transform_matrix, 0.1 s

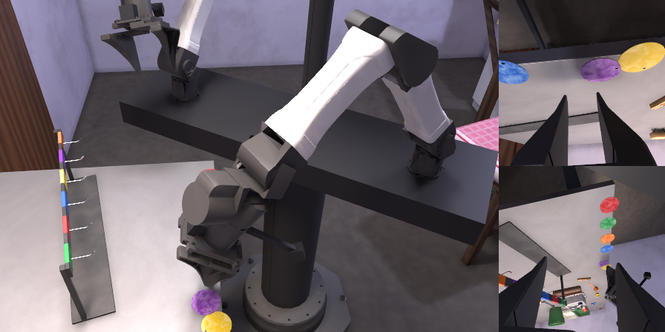R 200 -264 1018, 38 36 -85, -35 91 23, 75. L 490 41 847, 29 -48 -83, 84 54 -1, 32. Camera 859 308 1480, -67 -35 -66, -47 88 1
right matrix: -0.857 -0.352 0.376 0.200 -0.216 0.909 0.358 -0.264 -0.467 0.225 -0.855 1.018; gripper: 0.075
left matrix: -0.453 0.841 0.295 0.490 0.693 0.541 -0.476 0.041 -0.560 -0.011 -0.828 0.847; gripper: 0.032

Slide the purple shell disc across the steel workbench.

right matrix: -0.857 -0.351 0.376 0.200 -0.215 0.909 0.357 -0.264 -0.467 0.225 -0.855 1.018
left matrix: -0.441 0.843 0.307 0.493 0.692 0.537 -0.482 0.039 -0.571 0.000 -0.821 0.848
